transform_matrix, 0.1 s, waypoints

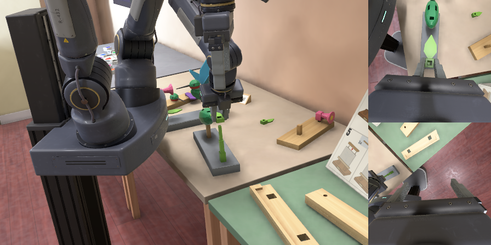R 406 -332 400, 0 0 -100, 0 -100 0, 110. L 353 -11 175, -16 45 -88, 94 33 0, 22. Base. Camera 490 -1111 633, -20 90 -39, 98 17 -10
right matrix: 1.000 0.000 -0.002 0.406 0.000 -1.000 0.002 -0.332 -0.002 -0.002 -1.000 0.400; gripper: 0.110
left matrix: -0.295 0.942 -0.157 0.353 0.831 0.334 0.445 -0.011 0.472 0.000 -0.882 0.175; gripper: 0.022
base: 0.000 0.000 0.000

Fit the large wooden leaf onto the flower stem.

right matrix: 1.000 0.000 -0.001 0.405 0.000 -1.000 0.001 -0.331 -0.001 -0.001 -1.000 0.400
left matrix: -0.300 0.941 -0.156 0.353 0.828 0.338 0.447 -0.011 0.473 0.005 -0.881 0.174; gripper: 0.000
base: 0.000 0.000 0.001
